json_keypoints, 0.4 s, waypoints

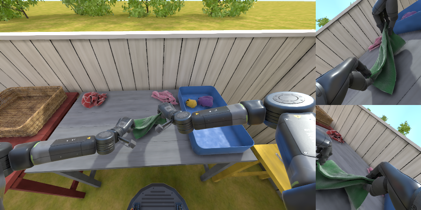R 497 -15 899, 38 18 -91, 81 40 42, 3, tips 15 35 125, 21 53 126, 2 54 127, -12 47 122, -27 49 109. L 446 152 838, 36 -10 -93, -89 24 -38, 0, tips 17 -37 125, 21 -53 126, 5 -50 126, -12 -47 122, -27 -49 109. Base. Head 0 43. Camera 95 1 1386, 70 0 -71, 0 -100 0
{"right": {"points": [451.6, -37.2, 1008.1, 487.6, -20.0, 894.4, 506.4, -10.7, 904.0], "thumb": [15.0, 35.3, 125.0], "index": [21.4, 53.0, 126.4], "middle": [2.0, 53.6, 126.7], "ring": [-12.4, 47.5, 122.1], "little": [-27.2, 48.7, 109.3]}, "left": {"points": [402.1, 163.4, 949.5, 436.9, 154.1, 834.6, 454.8, 149.3, 842.1], "thumb": [17.2, -37.2, 124.6], "index": [21.0, -52.5, 126.3], "middle": [5.0, -50.2, 125.5], "ring": [-12.1, -47.4, 121.8], "little": [-27.3, -48.7, 109.5]}, "base": [0.0, 0.0, 0.000], "head": [0.000, 0.750]}

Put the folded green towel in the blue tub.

{"right": {"points": [451.2, -37.4, 1008.0, 488.5, -19.6, 894.9, 504.8, -11.5, 903.3], "thumb": [19.9, 74.0, 105.5], "index": [18.8, 29.2, 115.7], "middle": [4.7, 40.3, 119.7], "ring": [-12.3, 46.7, 121.7], "little": [-27.1, 48.7, 109.3]}, "left": {"points": [385.4, 148.7, 937.4, 422.7, 142.5, 823.1, 440.9, 139.8, 830.9], "thumb": [20.1, -73.6, 105.9], "index": [18.9, -29.1, 114.9], "middle": [4.7, -40.7, 119.9], "ring": [-12.1, -47.3, 121.7], "little": [-28.0, -49.6, 109.4]}}
